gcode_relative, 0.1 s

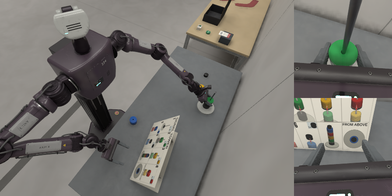R 436 -238 990, 78 24 -58, 29 -96 0, 85. L 741 459 893, 78 21 -58, 26 -96 1, 54. Base. Camera 635 -356 1937, -27 46 -85, 84 54 3

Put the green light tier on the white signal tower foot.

T2 G91 G1 X-0.4 Y0.8 Z-4.5 A0.0 B0.0 C0.0 S47.9
